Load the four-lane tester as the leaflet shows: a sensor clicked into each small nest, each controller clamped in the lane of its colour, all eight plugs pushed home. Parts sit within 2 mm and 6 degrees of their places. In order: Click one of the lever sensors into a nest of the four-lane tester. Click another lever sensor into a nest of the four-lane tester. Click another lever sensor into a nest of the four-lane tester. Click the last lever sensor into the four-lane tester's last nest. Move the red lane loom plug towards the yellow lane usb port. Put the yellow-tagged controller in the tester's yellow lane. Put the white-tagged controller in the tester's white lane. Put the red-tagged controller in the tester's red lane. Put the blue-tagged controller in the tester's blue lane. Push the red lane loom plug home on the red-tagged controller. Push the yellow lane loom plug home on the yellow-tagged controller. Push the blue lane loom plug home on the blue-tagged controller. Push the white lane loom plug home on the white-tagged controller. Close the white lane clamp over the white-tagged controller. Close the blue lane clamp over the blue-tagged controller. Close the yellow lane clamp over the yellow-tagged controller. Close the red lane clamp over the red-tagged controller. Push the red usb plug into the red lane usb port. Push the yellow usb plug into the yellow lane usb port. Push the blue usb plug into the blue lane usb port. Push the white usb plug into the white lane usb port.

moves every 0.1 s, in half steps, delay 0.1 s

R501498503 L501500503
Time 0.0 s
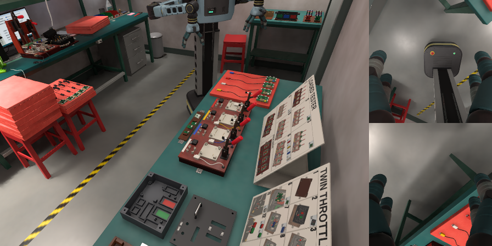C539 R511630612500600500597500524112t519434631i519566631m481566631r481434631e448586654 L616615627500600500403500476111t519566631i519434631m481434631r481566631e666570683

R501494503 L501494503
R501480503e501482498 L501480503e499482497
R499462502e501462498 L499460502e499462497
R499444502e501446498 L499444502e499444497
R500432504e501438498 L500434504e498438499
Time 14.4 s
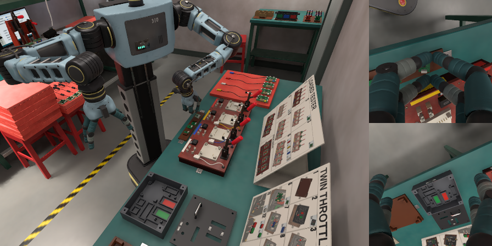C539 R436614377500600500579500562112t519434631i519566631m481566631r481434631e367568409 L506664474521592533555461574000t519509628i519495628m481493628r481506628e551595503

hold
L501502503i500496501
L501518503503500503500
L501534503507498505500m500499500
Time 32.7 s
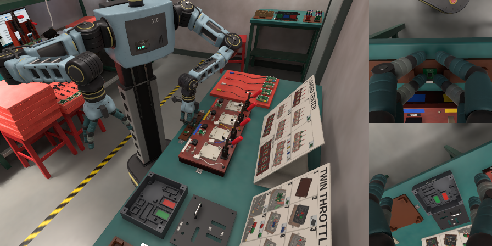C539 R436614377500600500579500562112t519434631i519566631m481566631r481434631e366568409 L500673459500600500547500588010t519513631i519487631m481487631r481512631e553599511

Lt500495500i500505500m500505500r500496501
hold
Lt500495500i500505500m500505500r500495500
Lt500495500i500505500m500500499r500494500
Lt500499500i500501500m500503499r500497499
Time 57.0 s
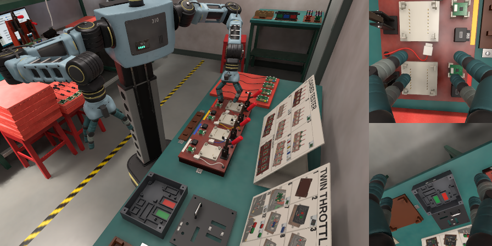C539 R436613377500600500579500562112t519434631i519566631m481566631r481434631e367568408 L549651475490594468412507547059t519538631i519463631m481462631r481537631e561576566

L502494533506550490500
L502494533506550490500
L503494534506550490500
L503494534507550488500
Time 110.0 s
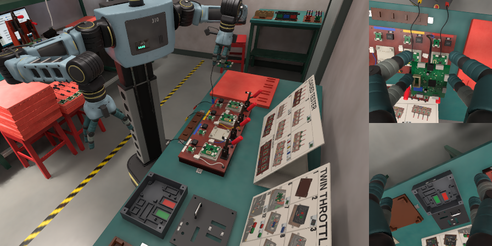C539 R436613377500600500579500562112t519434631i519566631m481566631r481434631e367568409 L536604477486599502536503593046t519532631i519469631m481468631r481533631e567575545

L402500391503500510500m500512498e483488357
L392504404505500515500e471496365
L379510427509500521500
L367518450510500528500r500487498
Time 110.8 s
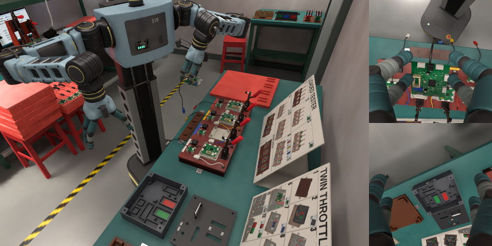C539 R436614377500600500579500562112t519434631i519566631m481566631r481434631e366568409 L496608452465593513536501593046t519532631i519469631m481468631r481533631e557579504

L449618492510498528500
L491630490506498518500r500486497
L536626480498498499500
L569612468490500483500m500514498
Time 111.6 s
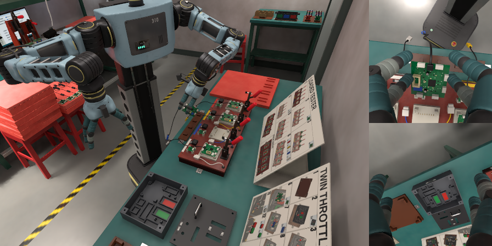C539 R436614377500600500579500562112t519434631i519566631m481566631r481434631e366568409 L502641443466593512536501593046t519532631i519469631m481467631r481532631e554591505

L614572449477500456500m500515498r500486498
L608568452478500459500
L593556458482500465500
L573544469485500472500m500515497r500485497
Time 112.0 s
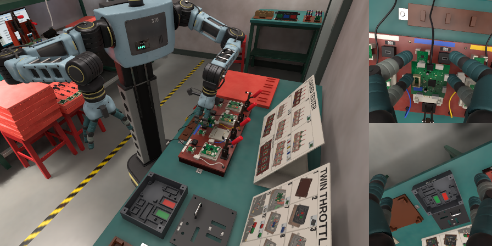C539 R436614377500600500579500562112t519434631i519566631m481566631r481434631e366568409 L519653434488599501536504593046t519532631i519469631m481468632r481533631e554591504

L546526482491500481500
L526514494
hold
Lr500484497
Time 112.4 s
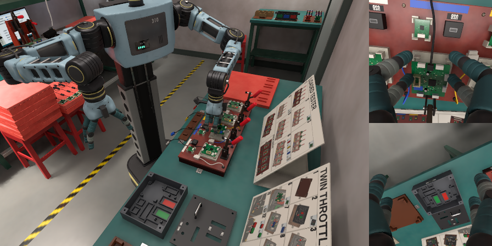C539 R436614377500600500579500562112t519434631i519566631m481566631r481434631e366568409 L526657430497600496537505593046t519532631i519469631m481468632r481533631e554591504

L503500503498500499500
Lm500515496
hold
hold
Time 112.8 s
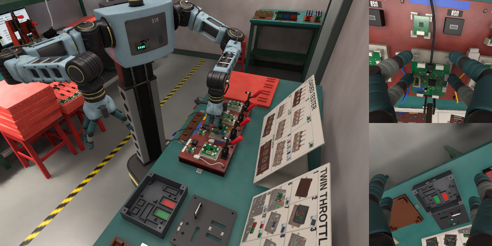C539 R436614377500600500579500562112t519434631i519566631m481566631r481434631e366568409 L527657430498600495537505593046t519532631i519469631m481468631r481533631e554591504

L501500503m500516496
L503506503500502506500r500483496
L505514504499502513500
L505520504500504515500
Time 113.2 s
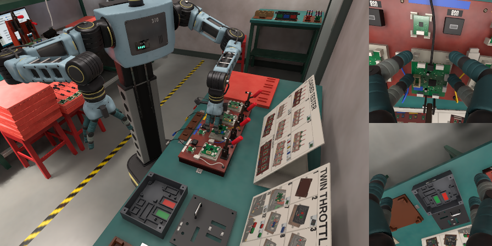C539 R436614377500600500579500562112t519434631i519566631m481566631r481434631e366568409 L527658430497600495537505593046t519532631i519469631m481468631r481533631e554591504

L503522503
L503520503500502506500
L500518504r500483496
hold
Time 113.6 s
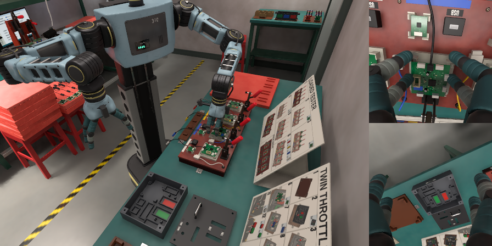C539 R436614377500600500579500562112t519434631i519566631m481566631r481434631e366568409 L528661430491599496538508592046t519532631i519469631m481468631r481532631e553593506

Lr500482496
hold
Lm500517497
hold
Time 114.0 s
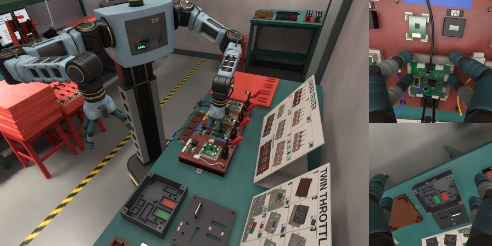C539 R436614377500600500579500562112t519434631i519566631m481566631r481434631e366568409 L528662431490599496538508592046t519532631i519469631m481468631r481532631e553594506

hold
Lt500505500i500494500m500513497r500487497
Lt500506500i500493500m500510498r500490498
Lm500509498r500491498
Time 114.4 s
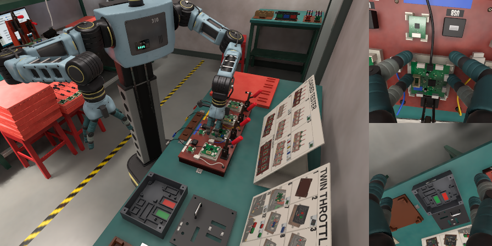C539 R436614377500600500579500562112t519434631i519566631m481566631r481434631e366568409 L528662431490599496538508592051t519534631i519467631m481467631r481532631e553594506

Lt500503500m500508498r500492498
Lm500507499r500493499
Lm500506499r500494499
Lr500495499
Lm500505500r500496500
Lm500504500r500497500
Lm500503500r500498500
Lm500502500r500498500
Lm500501500r500499500
Lm500501500r500500501
Lm500499500r500501500
Lm500499500r500501500
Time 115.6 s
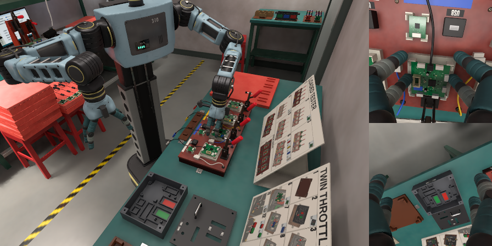C539 R436614377500600500579500562112t519434631i519566631m481566631r481434631e366568409 L528662430490599495538508592059t519538631i519462631m481465631r481535631e553594506

Lm500498500r500502500
Lm500498500r500503500
L502500505m500497500
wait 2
Lr500501500
Lm500499500
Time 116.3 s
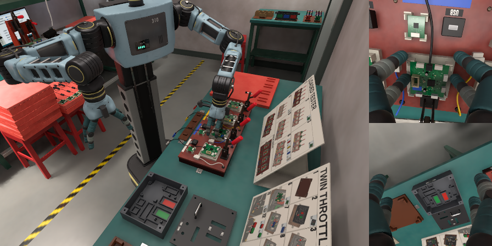C539 R436614377500600500579500562112t519434631i519566631m481566631r481434631e366568409 L528663431490599495538508592059t519538631i519462631m481462631r481538631e554594506

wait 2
L499480502
L497458503
L483434510501500503500e513472499
L466424519
L458428524
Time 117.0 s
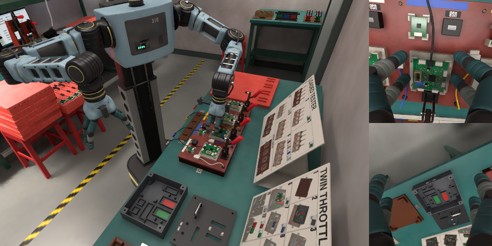C539 R436614377500600500579500562112t519434631i519566631m481566631r481434631e366568409 L527656431490599495538508592059t519538631i519462631m481462631r481538631e555590507

L456440523
L469460518
hold
hold
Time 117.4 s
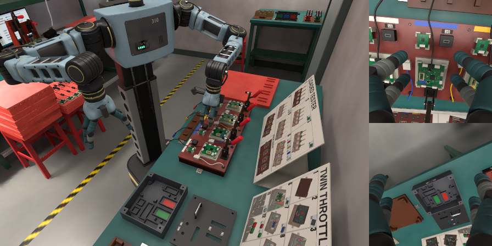C539 R436614377500600500579500562112t519434631i519566631m481566631r481434631e366568409 L521648434490599496538508592059t519538631i519462631m481462631r481538631e557588507

hold
hold
B501497501
B503491504
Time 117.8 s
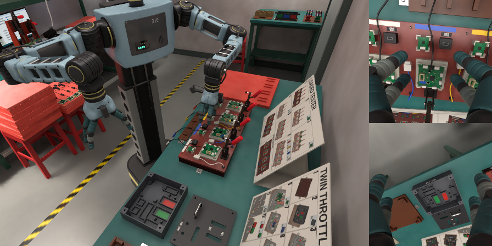C539 R436613377500600500579500562112t519434631i519566631m481566631r481434631e366568408 L520647434489599496538508592059t519538631i519462631m481462631r481538631e556588507

B505481509
B507471515
B510462519
B512454523
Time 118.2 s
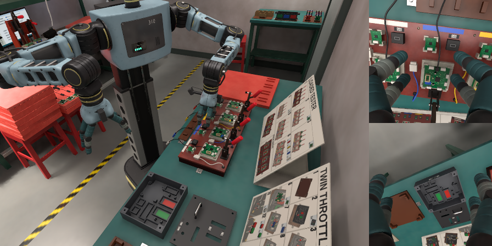C539 R435613368500600500576500565112t519434631i519566631m481566631r481434631e364568396 L517647429489599495534508594059t519538631i519462631m481462631r481538631e550588502

B514448526
B516443529
B517440530
B517438531
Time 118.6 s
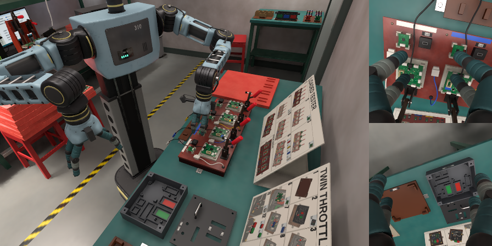C539 R432613351500600500571500570112t519434631i519566631m481566631r481434631e361568378 L510647417490599495528508596059t519538631i519462631m481462631r481538631e540588494

B517438531
B516440530
B515444528
B513450525
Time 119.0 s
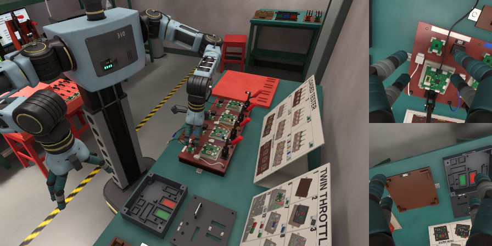C539 R431614326500600500564500577112t519434631i519566631m481566631r481434631e357568343 L502647400490599494518508598059t519538631i519462631m481462631r481538631e523588478

B512457522
B509465518
B507474513
B504483508
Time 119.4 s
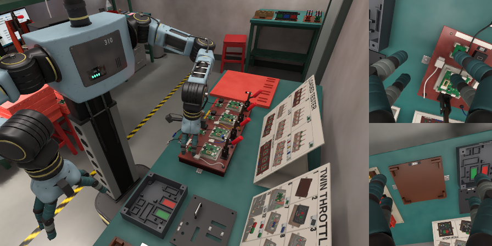C539 R432614314500600500560500580112t519434631i519566631m481566631r481434631e357568328 L499647391491599494513508599059t519538631i519462631m481462631r481538631e517588472

hold
hold
hold
hold
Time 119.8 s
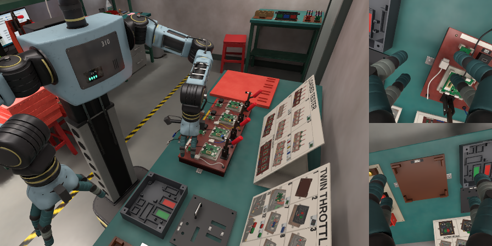C539 R433613312500600500559500580112t519434631i519566631m481566631r481434631e357568324 L499647390491599493512508599059t519538631i519462631m481462631r481538631e515588469

hold
L499500502t500499500i500501500m500501500r500499500
L509502519498494506500t500488500i500512500m500512500r500488500
L524504542495486511500
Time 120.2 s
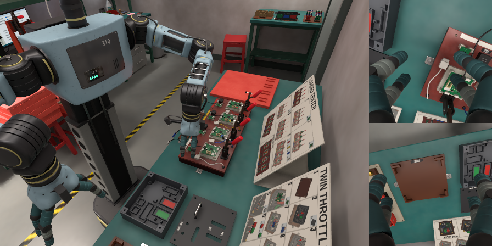C539 R432614312500600500559500580112t519434631i519566631m481566631r481434631e357568324 L498647389491599494512508599058t519537631i519463631m481463631r481537631e514588469

L543508569494478521500t500488500i500512500m500512500r500488500
L556510590491472527500t500498500i500505500m500505500r500495500
L564512602491466533500t500492498i500512497m500512497r500487497
L567512610490464535500t500495500i500504500m500505500r500495500
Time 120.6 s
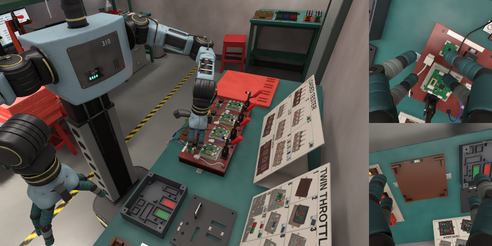C539 R433614312500600500559500580112t519434631i519566631m481566631r481434631e357568324 L505648400481597488499512599034t519526631i519475631m481475631r481525631e516589480

L570514613490462535500i500504500m500504500r500496500
L570514615490462535500t500492498i500512497m500513497r500487496
L572514614490462535500t500500501i500501501m500500501r500500501
L572514614490462535500t500501501r500502501e475480587
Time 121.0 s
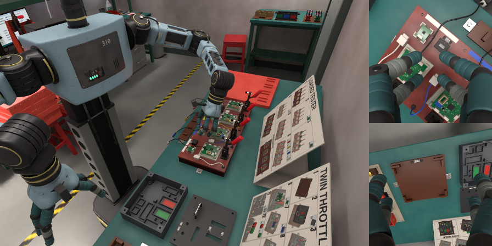C539 R432613312500600500559500580112t519434631i519566631m481566631r481434631e357568324 L517650419464590476473515595015t519517630i519485629m481486629r481514629e513589504

L572516614490464535500i500495502
L572516614488464534500t500501500
L571516616489462532500
L571516616491462533500i500499500
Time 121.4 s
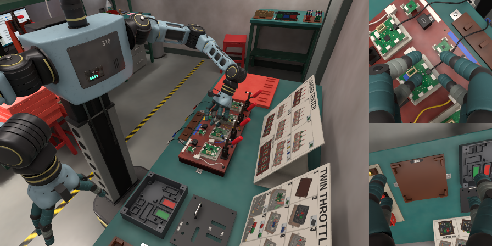C539 R433613312500600500559500580112t519434631i519566631m481566631r481434631e357568324 L527652434455582464454514588022t519520631i519481631m481480631r481519631e510586513

L571516616491462533500
L571516616490462535500
L569516612488464534500
L566516609489466532500
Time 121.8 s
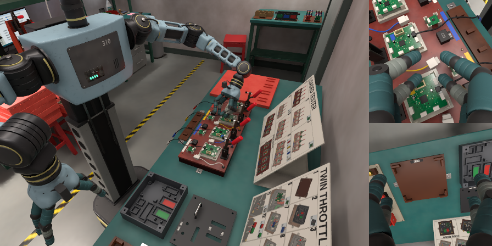C539 R433613312500600500559500580112t519434631i519566631m481566631r481434631e357568324 L540655455449568448433507574023t519520631i519480631m481480631r481520631e507587518

L553514591491470527500
L540512571494478519500
L524508542497486512500
hold
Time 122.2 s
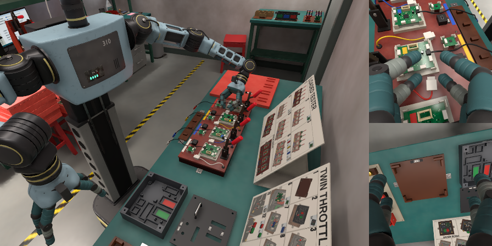C539 R433613312500600500559500580112t519434631i519566631m481566631r481434631e357568324 L548657467449559437423501563023t519520631i519480631m481480631r481520631e508592513

L501500507
hold
hold
hold
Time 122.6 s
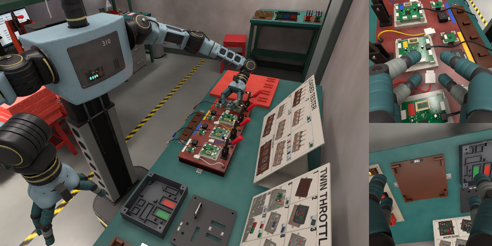C539 R433613312500600500559500580112t519434631i519566631m481566631r481434631e357568324 L549657468449559437422500563023t519520631i519480631m481480631r481520631e508592512

hold
L496500498
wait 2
L496498500
hold
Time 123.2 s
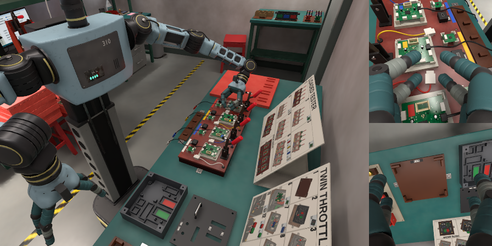C539 R433613312500600500559500580112t519434631i519566631m481566631r481434631e357568324 L549657468449559437422500563023t519520631i519480631m481480631r481520631e508592512

hold
hold
L496510498503502497500
L496520498506504496500
L494526498
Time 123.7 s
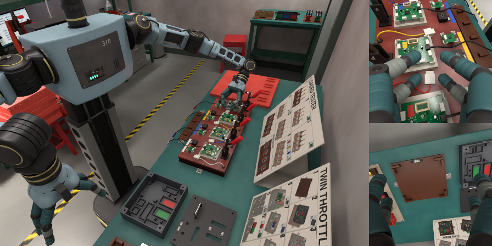C539 R433613312500600500559500580112t519434631i519566631m481566631r481434631e357568324 L548658468449560438422500563023t519520631i519480631m481480631r481520631e508592512

L496526498503502497500
L496518500
hold
hold
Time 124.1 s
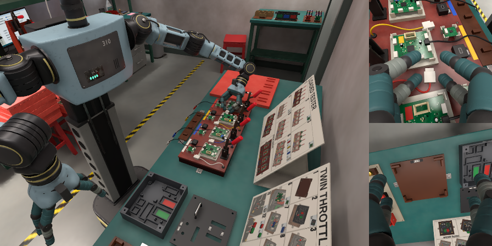C539 R433613312500600500559500580112t519434631i519566631m481566631r481434631e357568324 L548662468449561439423500564023t519520631i519480631m481480631r481520631e508594511

hold
L498500499t500495500i500505500m500506500r500495500
hold
Lt500495500r500495500
